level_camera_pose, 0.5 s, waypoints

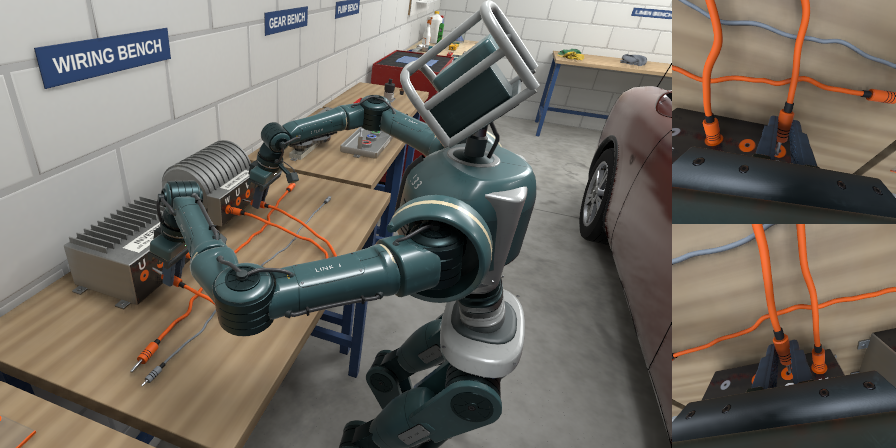R -183 607 1143, -25 97 9, -34 0 -94, 17. L -315 608 784, -23 97 8, -35 -1 -94, 17. Base. Camera 685, 3 50 86, 100 -6 0
R454652536475597509466500406017 L421652446477597508465499406017 B500500500

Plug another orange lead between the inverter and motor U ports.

R452654538476597508467500406000 L418654446501600498465499406000
